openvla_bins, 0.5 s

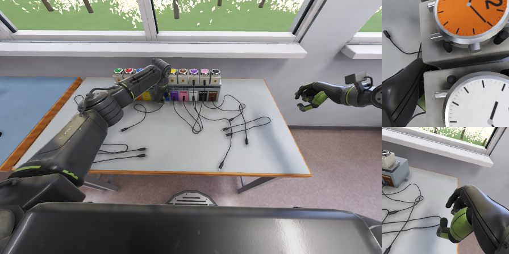R 421 -97 511, -40 38 83, 19 -85 48, 13, tips 17 27 106, 17 67 108, 6 43 74, -10 40 66, -21 39 60. L -147 -167 751, 37 21 91, 83 -51 -22, 0, tips 12 -38 104, 18 -59 108, 6 -45 63, -10 -43 56, -22 -42 51. Base. Head 1 56. Camera 559, 0 -57 -82

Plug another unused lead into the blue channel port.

128 128 128 128 128 128 35 128 128 128 128 128 128 128 128 128 128 128 128 128 128 128 128 127 129 128 127 127 0 128 128 128 128 128 128 128 128 128 128 128 128 128 128 128 128 128 128 128 128
